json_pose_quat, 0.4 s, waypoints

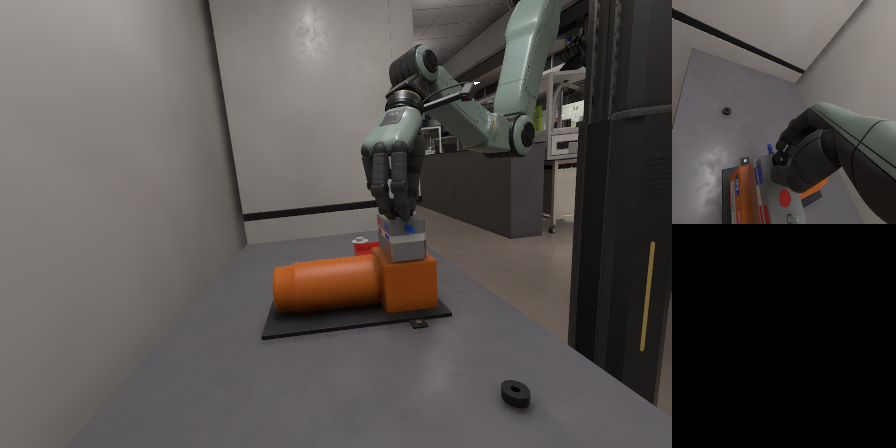R 417 467 184, 0 0 -100, 36 93 0, 25, tips 20 34 149, 30 78 150, 8 78 150, -13 50 68. Camera 391 964 260, 27 -94 -19, -96 -26 -10
{"arm": {"position": [0.417, 0.467, 0.184], "rotation": [0.002, -0.182, -0.983, 0.001], "gripper": 0.025, "thumb": [0.020, 0.034, 0.149], "index": [0.030, 0.078, 0.150], "middle": [0.008, 0.078, 0.150], "ring": [-0.013, 0.050, 0.068]}}

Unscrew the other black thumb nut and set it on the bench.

{"arm": {"position": [0.416, 0.467, 0.184], "rotation": [-0.003, -0.455, -0.891, 0.003], "thumb": [0.020, 0.033, 0.149], "index": [0.031, 0.078, 0.150], "ring": [-0.013, 0.049, 0.079]}}
